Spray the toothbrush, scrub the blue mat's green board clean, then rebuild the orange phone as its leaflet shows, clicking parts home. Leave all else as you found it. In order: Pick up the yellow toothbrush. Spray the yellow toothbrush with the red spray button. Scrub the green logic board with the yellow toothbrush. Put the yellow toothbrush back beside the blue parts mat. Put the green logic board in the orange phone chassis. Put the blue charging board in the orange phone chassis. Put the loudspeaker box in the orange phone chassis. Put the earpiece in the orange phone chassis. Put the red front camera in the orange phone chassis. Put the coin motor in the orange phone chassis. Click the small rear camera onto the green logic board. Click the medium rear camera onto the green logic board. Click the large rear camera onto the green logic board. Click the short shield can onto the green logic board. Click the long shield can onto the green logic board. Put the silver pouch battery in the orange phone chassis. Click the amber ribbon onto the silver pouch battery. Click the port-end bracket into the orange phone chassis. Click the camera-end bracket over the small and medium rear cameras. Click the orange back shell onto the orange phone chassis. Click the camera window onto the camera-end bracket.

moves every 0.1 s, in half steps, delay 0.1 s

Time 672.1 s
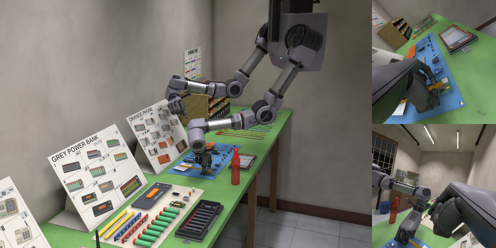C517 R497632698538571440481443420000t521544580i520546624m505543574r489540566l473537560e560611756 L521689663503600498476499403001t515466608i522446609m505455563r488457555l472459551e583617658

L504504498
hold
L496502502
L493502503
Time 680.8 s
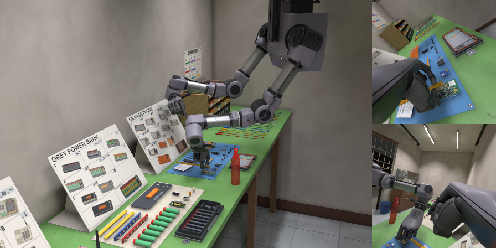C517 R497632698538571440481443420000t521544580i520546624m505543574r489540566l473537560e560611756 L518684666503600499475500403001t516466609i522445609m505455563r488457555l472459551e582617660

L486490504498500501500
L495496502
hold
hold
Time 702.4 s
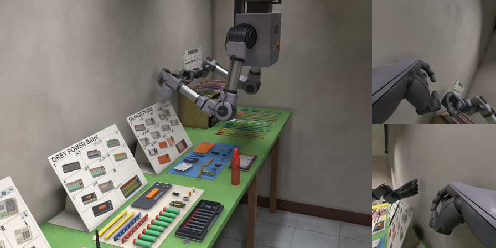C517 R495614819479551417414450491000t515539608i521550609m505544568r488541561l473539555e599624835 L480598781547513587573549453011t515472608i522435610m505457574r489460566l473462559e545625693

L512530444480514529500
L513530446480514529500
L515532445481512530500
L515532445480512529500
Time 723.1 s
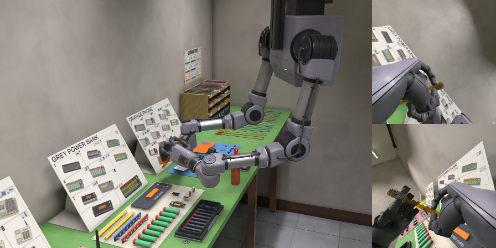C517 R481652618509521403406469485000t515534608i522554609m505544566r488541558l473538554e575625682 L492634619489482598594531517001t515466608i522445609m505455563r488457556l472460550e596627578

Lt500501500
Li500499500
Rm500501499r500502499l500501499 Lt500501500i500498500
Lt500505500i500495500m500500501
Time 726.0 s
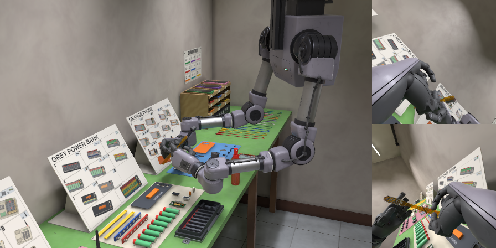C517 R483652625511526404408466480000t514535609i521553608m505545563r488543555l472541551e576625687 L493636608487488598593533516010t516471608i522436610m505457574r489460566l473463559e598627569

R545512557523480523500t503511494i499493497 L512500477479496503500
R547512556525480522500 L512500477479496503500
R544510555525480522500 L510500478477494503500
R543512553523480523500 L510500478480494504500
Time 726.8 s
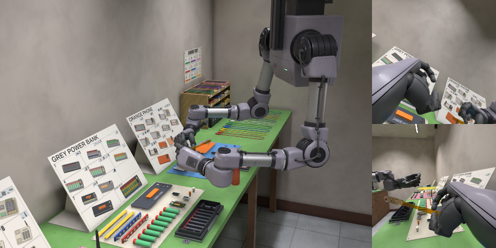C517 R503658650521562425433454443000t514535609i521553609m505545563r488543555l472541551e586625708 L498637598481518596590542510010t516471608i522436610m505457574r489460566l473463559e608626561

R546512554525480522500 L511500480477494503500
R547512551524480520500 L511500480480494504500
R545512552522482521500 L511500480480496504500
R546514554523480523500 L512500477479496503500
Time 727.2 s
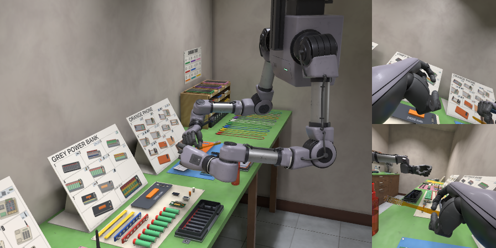C517 R513661662520578440449456426000t514535609i521553609m505545563r488543555l472541551e592622717 L500637594476532592589546507010t516471608i522436610m505457574r489460566l473463559e613626558

R548514553525480522500 L511500480479496503500
R547514551524480520500 L511500480479496503500
R548514553522480521500t504512493 L511500480480496504500
R549514557519476518500 L511500480478494505500
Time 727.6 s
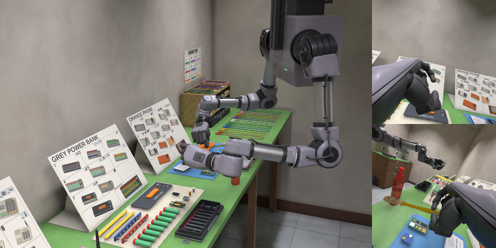C517 R522664674513590458468464413000t514535609i521553609m505545563r488543555l472541551e600618728 L502638589473546585588548502010t516471608i522436610m505457574r489460566l473463559e617625555

R547514556515470513500 L512502482477494503500
R544516555509466511500 L512500482479496503500
R546516554507464510500 L511500480479496503500
R547516556508464508500 L511502480477496503500
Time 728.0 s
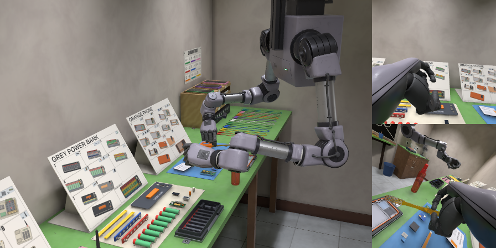C517 R532668687509595470491471405000t514535609i521553609m505545563r488543555l472541551e604611738 L505638584469557576586551497010t516471608i522436610m505457574r489460566l473463559e621624554

R544514555507464506500 L511502480478494505500
R543514553505462506500 L511500480480494504500
R546516554508462508500 L513502481479496503500
R546516554508464508500 L512500482479496503500
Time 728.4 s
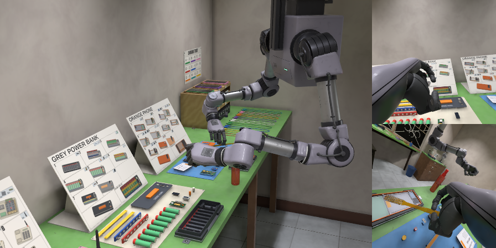C517 R542671699511597477519476405000t514535609i521553609m505545563r488543555l472541551e605606744 L507639579464568564585552492010t516471608i522436610m505457574r489460566l473463559e625623553

R544514555508464508500 L511502480477496503500
R545514557508464508500 L511502480477496503500
R546516554508464508500 L509502481479494503500
R546516554507464506500 L512502482479494503500
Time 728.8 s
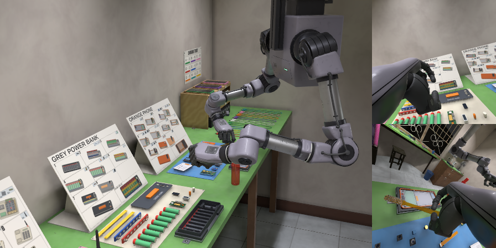C517 R552674711509599486545483412000t514535609i521553609m505545563r488543555l472541551e607601749 L509640574461576552584553486010t516471608i522436610m505457574r489460566l473463559e628623552

R546514554508464508500 L512502482477496503500
R546514554508464508500i499494498 L510502483478496505500
R546514554508464508500 L512504482479496503500
R546514554506464508500 L512502482479494503500
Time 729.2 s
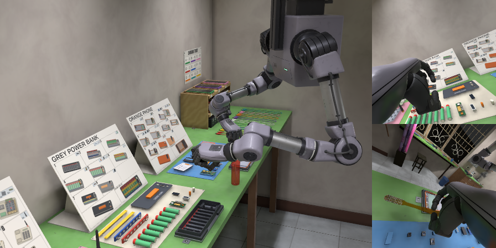C517 R562678723506600493568490427000t514535609i521553609m505545563r488543555l472541551e611597752 L511640570457582538583552481010t516471608i522436610m505457574r489460566l473463559e632622554

R545516552506464508500 L509502481479494503500
R542524551507466506500 L510502483480496504500
R537532543507472506500 L510502483482496504500
R524536524504482505500 L507502486486496502500
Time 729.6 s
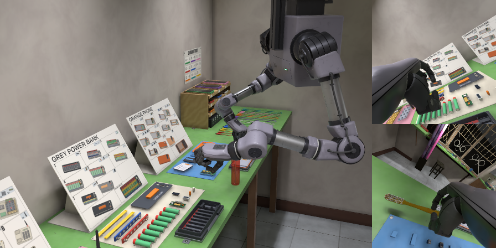C517 R571682734502600498585497447000t515535609i521553609m505545563r488543555l472541551e616593754 L513641565454586524583551476010t516471608i522436610m505457574r489460566l473463559e635622556

R509534511 L504502494489498500500
R501524502 L503500497
R499514498502500499500 L501500497498500501500
R500506500
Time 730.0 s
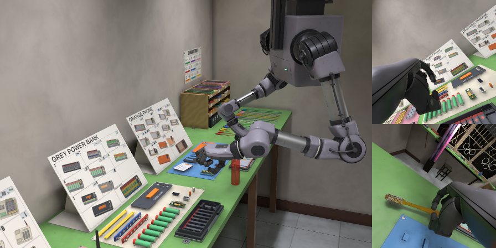C517 R574688738500600499589500454000t515535609i521553609m505545563r488543555l472541551e618598749 L514641563453587516582550473010t516471608i522436610m505457574r489460566l473463559e636622558

hold
hold
hold
hold
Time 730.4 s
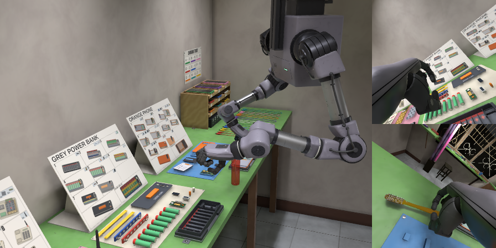C517 R574689738500600500589500454000t515535609i521553609m505545563r488543555l472541551e618599748 L514641563452587516582550473010t516471608i522436610m505457574r489460566l473463559e636622557

R500502500502500504500
R500506500503500507500
R502512499505500511500
R501514497504500514500
R502514499502500510500
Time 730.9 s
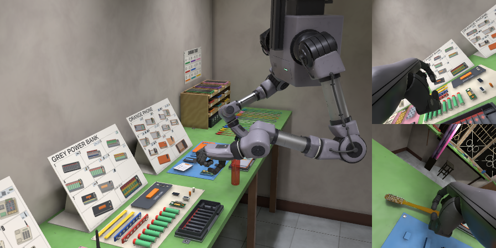C517 R574691738496600502589505454000t515535609i521553609m505545563r488543555l472541551e620599747 L514641563452587516582550473010t516471608i522436610m505457574r489460566l473463559e636622557

R500512500502500505500
R500510500
R500506500
hold
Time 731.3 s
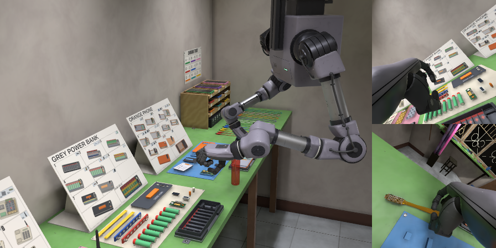C517 R574693738491599504588510454000t515535609i521553609m505545563r488543555l472541551e622600746 L514641563452587516582550473010t516471608i522436610m505457574r489460566l473463559e636622557

hold
R500500500
hold
hold
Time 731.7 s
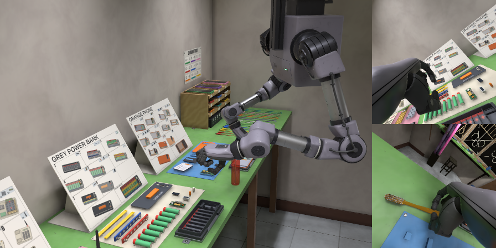C517 R574693738491599504588510454000t515535608i521553609m505545563r488543555l472541551e622600746 L514641563452587516582550473010t516471608i522436610m505457574r489460566l473463559e636622557

hold
Rt503508496i500496499
R500502500t501501499i500499500
Rt500499500i500501500
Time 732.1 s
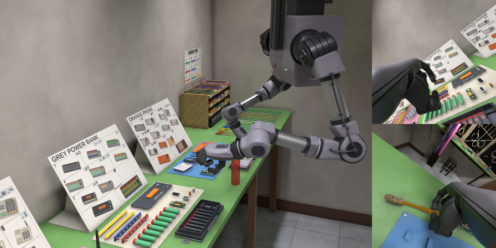C517 R574693738491599504588510454000t515535609i521553609m505545563r488543555l472541551e622600746 L514641563452587516582550473010t516471608i522436610m505457574r489460566l473463559e636622557

hold
Rt500499500i500501500
Rt500498500i500502500
R500502500t500495500i500505500
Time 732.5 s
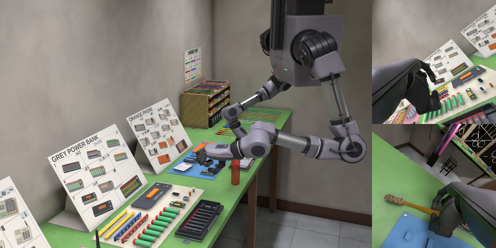C517 R574693738491599504588510454001t514533608i521554609m505545563r488543555l472541551e622600746 L514641563452587516582550473010t516471608i522436610m505457574r489460566l473463559e636622557

Rt500491501i501512501m500499505r500498504l500498503
Rt501493500i502514501m500498507r500499505l500499504
Rt501497500i501513502m500498507r500499505l500499504
Rt501501500i501510502m500500506r500499505l500499505
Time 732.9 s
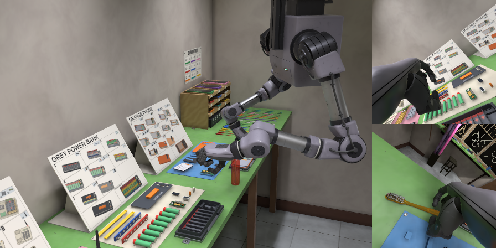C517 R574693738491599504588510454013t515525609i523564608m505543569r488542560l473539554e622600745 L514641563452586516582550473010t516471608i522436610m505457574r489460566l473463559e636622557

Rt500502500m500501504r500499505
Rm500501503r500499504l500499503
Ri500504502
Ri500503503r500499501
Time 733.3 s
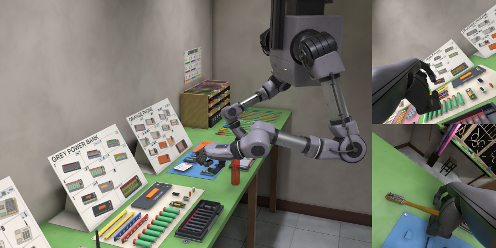C517 R574693738491599504588510454014t515527609i523569608m505544574r489541565l473538559e622600746 L514641563452586516582550473010t516471608i522436610m505457574r489460566l473463559e636622557

Ri500502503
R502502499
R502498499i500501503
R500492500
R500484500i500501502
R501474502i500498500
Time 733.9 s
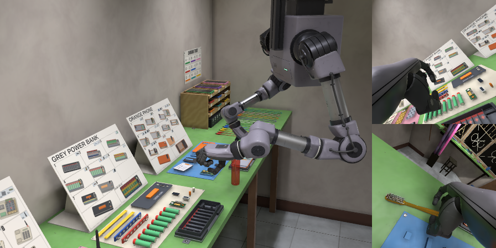C517 R574692738491599504588510454014t515527609i523569611m505544574r489540566l473538559e622599747 L514641563452587516582550473010t516471608i522436610m505457574r489460566l473463559e636622557

R501464502i500497498
R500462500i500497498
R500472500
R500484500
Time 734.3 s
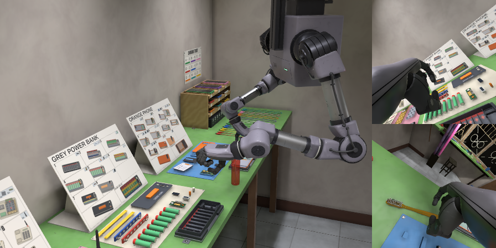C517 R574685738490599504588510454013t515527609i523566610m505544574r489540566l473538559e621591754 L514641563452586516582550473010t516471608i522436610m505457574r489460566l473463559e636622557

hold
hold
hold
R495490494501504502500
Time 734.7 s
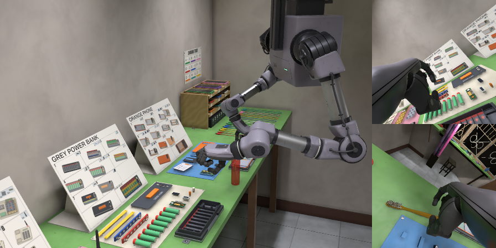C517 R574683738491599504588510454013t515527609i523566610m505544574r489540566l473538559e620588756 L514641563452587516582550473010t516471608i522436610m505457574r489460566l473463559e636622557

R488482488500510504500
R478484479501520506500
R467492471502530510500
R461498462503534512500
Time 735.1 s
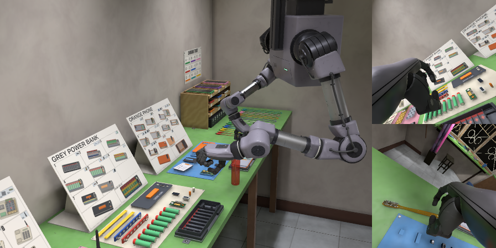C517 R571681736488599506584513447013t515527609i523566610m505544574r489540566l473538559e619585759 L514641563452586516582550473010t516471608i522436610m505457574r489460566l473463559e636622557

R461500462501534513500
R459500461501536513500
R459500461501536513500
R458500460499536512500
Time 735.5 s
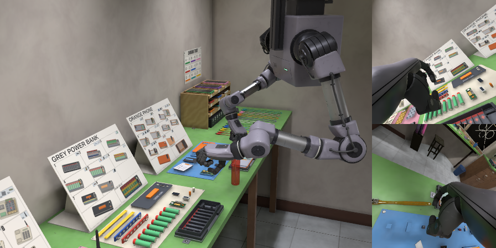C517 R563680728482598511566521428013t515527609i523566610m505544574r489540566l473538559e620588756 L514641563452587516582550473010t516471608i522436610m505457574r489460566l473463559e636622557

R459498461496534511500
R457496462496536511500
R459496461493536510500
R459496461493534510500
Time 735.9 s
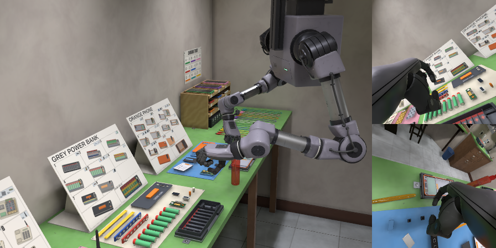C517 R553680720478596515543524413013t515527609i523566610m505544574r489540566l473538559e621594751 L514641563452586516582550473010t516471608i522436610m505457574r489460566l473463559e636622557

R457496462493536510500
R457492462491534509500
R457486462489534509500
R456480465488534508500
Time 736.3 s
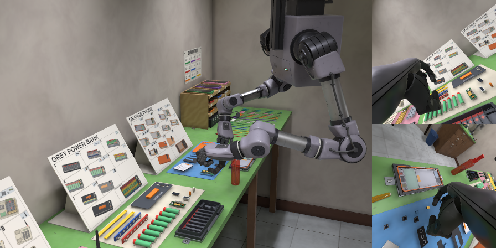C517 R545679713476596516520521404013t515527609i523566610m505544574r489540566l473538559e622601744 L514641563452587516582550473010t516471608i522436610m505457574r489460566l473463559e636622557

R457478462485534506500
R457480462485534506500
R455478463486534508500
R457476462484534507500
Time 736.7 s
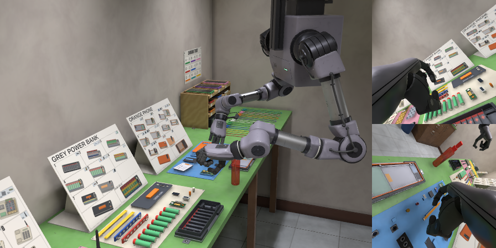C517 R535674704475596513492511401013t515527609i523566610m505544574r489540566l473538559e622606739 L514641563452586516582550473010t516471608i522436610m505457574r489460566l473463559e636622557

R459472466484532507500
R458470469481530506500
R459466468478530505500
R458464469478530505500
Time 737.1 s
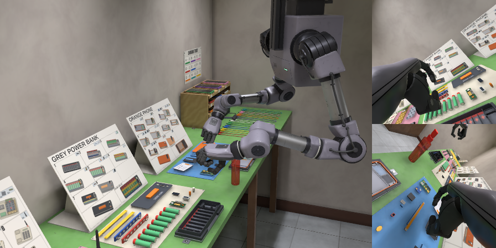C517 R526669696473596507468498405013t515527609i523566610m505544574r489540566l473538559e622611733 L515641563452587516582550473010t516471608i522436610m505457574r489460566l473463559e636622557

R459466468478528505500
R459466468476528506500
R460462470476528506500
R462458473476526506500
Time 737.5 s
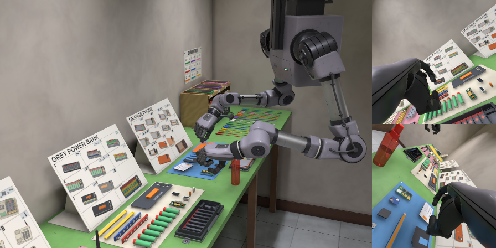C517 R516661689470595497448481417013t515527609i523566610m505544574r489540566l473538559e621615726 L514641563452587516582550473010t516471608i522436610m505457574r489460566l473463559e636622557

R463454475475526507500
R463454477472524506500
R465454476472524506500
R465454476474522505500
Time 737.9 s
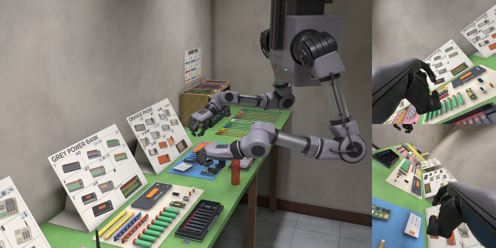C517 R508651683465592485435464433013t515527609i523566610m505544574r489540566l473538559e619618721 L514641563452587516582550473010t516471608i522436610m505457574r489460566l473463559e636622557

R471460478476520504500
R478472486482516504500
R484480489488510503500
R492488492495506502500
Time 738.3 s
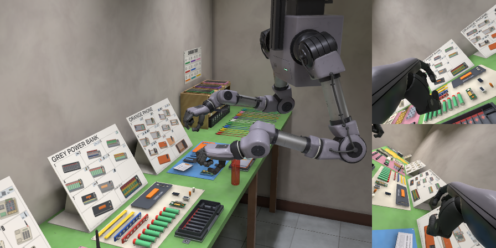C517 R502643678459588475428452451013t515527609i523566610m505544574r489540566l473538559e618621714 L514641563452587516582550473010t516471608i522436610m505457574r489460566l473463559e636622557

R497494497496504502500
hold
hold
B499500501
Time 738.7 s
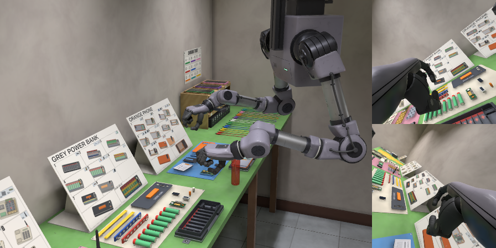C517 R500641677457586473427450454013t515527609i523566610m505544574r489540566l473538559e618622712 L515641563452587516582550473010t516471608i522436610m505457574r489460566l473463559e636622557

B494504506
R500500500 B485511515
B473518526
B462524537
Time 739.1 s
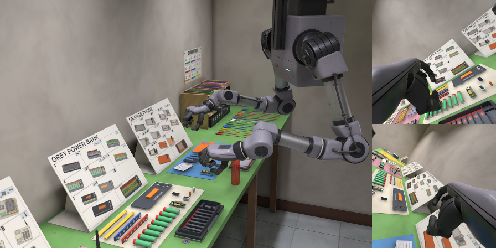C517 R502641674458586473428450453013t515527609i523566610m505544574r489540566l473538559e619622710 L518641560452586515583550475010t516471608i522436610m505457574r489460566l473463559e641622556

B454529545
B449532549
B446533552
B446533552
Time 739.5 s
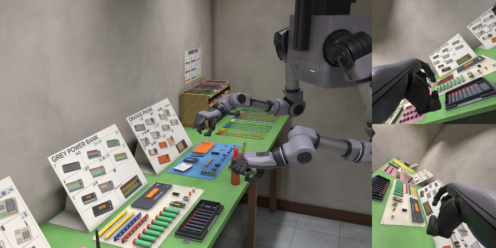C517 R518641650462586468434450444013t515527609i523566610m505544574r489540566l473538559e629622701 L549641539451586509585550486010t516471608i522436610m505457574r489460566l473463559e670622551

B449531549
B454529545
B461525539
B472519529
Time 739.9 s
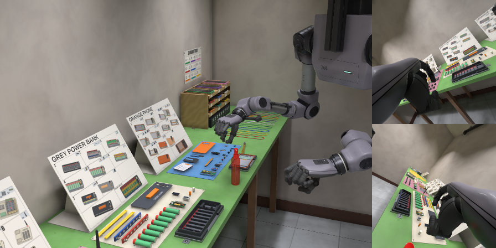C517 R540641626467586462443450435013t515527609i523566610m505544574r489540566l473538559e643622692 L587641520450586502586550498010t516471608i522436610m505457574r489460566l473463559e705622550

B483511518
B493504507
hold
hold
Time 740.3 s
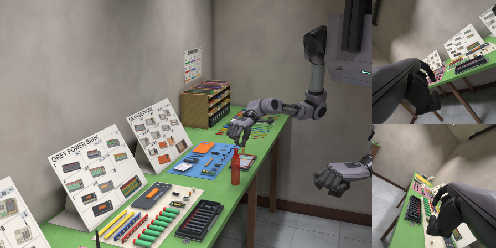C517 R551641617469586460447450432013t515527609i523566610m505544574r489540566l473538559e648622690 L603641515450586498586550503010t516471608i522436610m505457574r489460566l473463559e719622551

hold
hold
hold
R498500501499502498500t500499500i500501500
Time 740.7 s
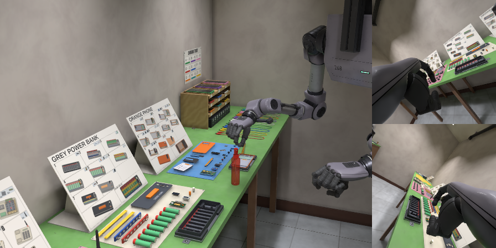C517 R550641617469586460447450432013t515527609i523566610m505544574r489540566l473538559e648622690 L602641515450586498586550503010t516471608i522436610m505457574r489460566l473463559e719622551

R493504503499510492500t500495500i500504500
R486510508499518483500t500492500i501508500
R475518513500530471500t500493500
R467522519499542463500
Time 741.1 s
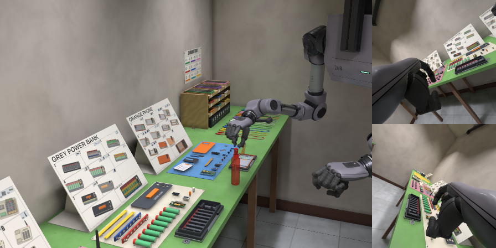C517 R549642618471587461441452435017t515524609i523568610m505544574r489540566l473538559e648623688 L602641515450587498586550503010t516471608i522436610m505457574r489460566l473463559e719622551

R463524521499546459500
R461524522500548456500
R460524522500550456500
R462526523500550456500
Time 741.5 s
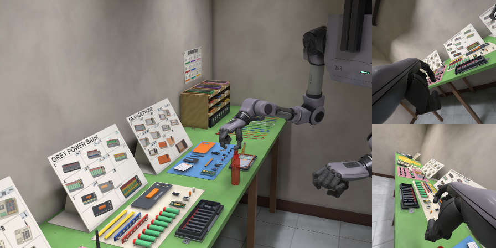C517 R542647623488594467412475460025t515519609i523574610m505544574r489540566l473538559e642626679 L602641515450586498586550503010t516471608i522436610m505457574r489460566l473463559e719622552

R463528525501550458500
R460526524501550458500
R460526524500550456500
R460526524500548456500
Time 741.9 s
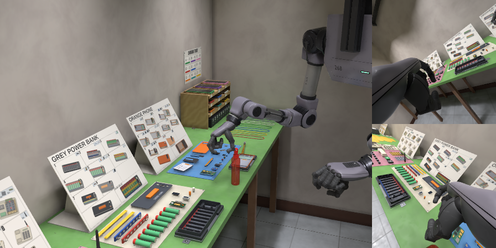C517 R534653628506594467400505496025t515519609i523574610m505544574r489540566l473538559e630627673 L602641515450586498586550503010t516471608i522436610m505457574r489460566l473463559e719622552

R461528526500550456500
R466528528502550460500
R477526532508554473500
R487526534514558483500
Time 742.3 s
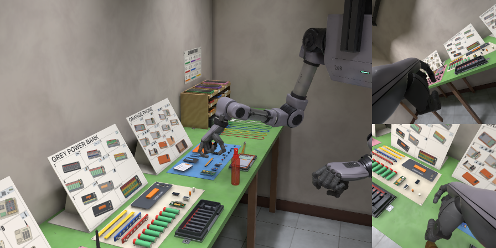C517 R527659633523589461412536531025t515519609i523574610m505544574r489540566l473538559e615624670 L602641515450586498586550503010t516471608i522436610m505457574r489460566l473463559e719622552

R496526535517560490500
R498526536521562493500
R501526537524560494500
R500526535524560496500
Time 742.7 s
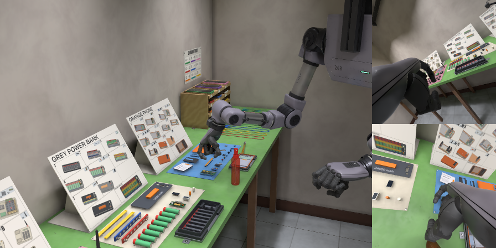C517 R525665641514592462438538569025t515519609i523574610m505544574r489540566l473538559e612624664 L602641515450587498586550503010t516471608i522436610m505457574r489460566l473463559e719622552

R500526535524562496500
R498524536523562497500
R498524536522560495500
R498524536522560495500
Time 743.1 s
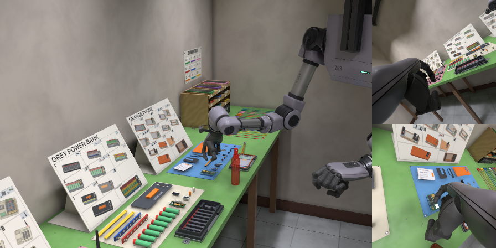C517 R524670649503597474477526594025t515519609i523574610m505544574r489540566l473538559e608623658 L602641515450587498586550503010t516471608i522436610m505457574r489460566l473463559e719622552

R498524534522560495500
R498526534522560495500
R498526534522558495500
R496526530520552496500
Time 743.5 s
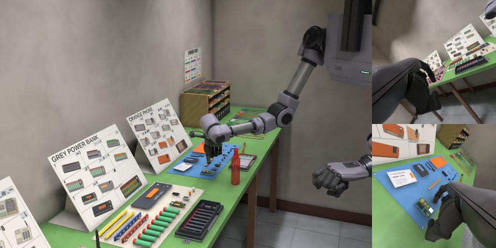C517 R524676657499599489522511597025t515519609i523574610m505544574r489540566l473538559e599619654 L602641515450586498586550503010t516471608i522436610m505457574r489460566l473463559e719622552

R496526521514536496500
R499526512508520499500
R502520505
R501512502
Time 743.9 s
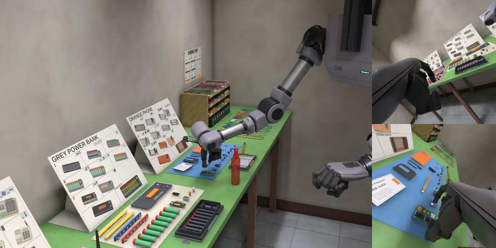C517 R523681663500600500548500588025t515519609i523574610m505544574r489540566l473538559e589613650 L602641515450586498586550503010t516471608i522436610m505457574r489460566l473463559e719622552

R500506500
hold
hold
hold
